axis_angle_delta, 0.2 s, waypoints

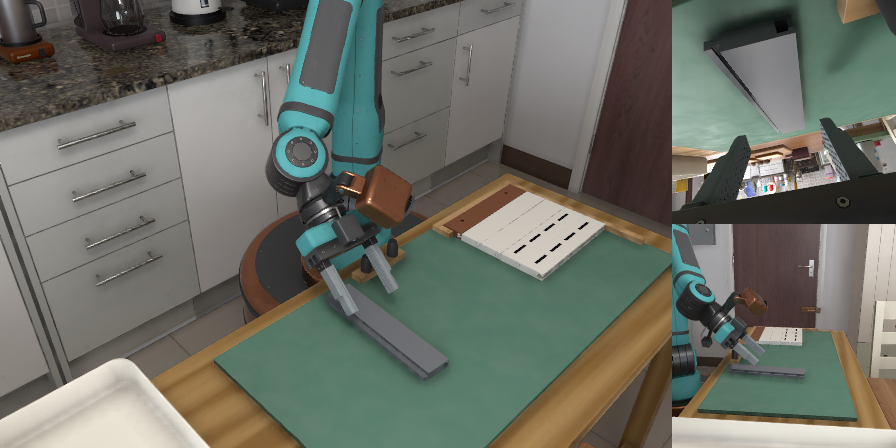R 590 47 804, 55 52 -65, -69 73 0, 67. Camera 1279 53 1377, -83 -7 -55, -7 100 -1

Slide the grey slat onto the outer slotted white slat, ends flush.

position: 0.0 0.0 -3.2; rotation: -0.01 0.24 -0.97 0.9; gripper: 6.7
